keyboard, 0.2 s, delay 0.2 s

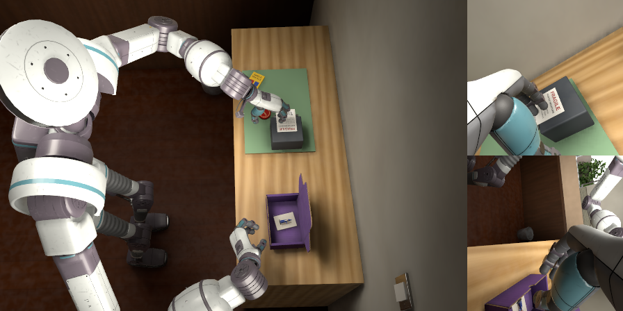R 33 1451 365, 51 76 40, -62 0 79, 31, tips 22 33 153, 30 84 155, 6 84 154. L 87 1467 824, 0 100 -1, -100 0 -10, 74, tips 21 -11 153, 30 -105 155, 5 -105 155. Base. Camera 2393, -3 91 42, 100 3 0

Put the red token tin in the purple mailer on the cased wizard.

R> x1 L> a4 f2 w23 q8
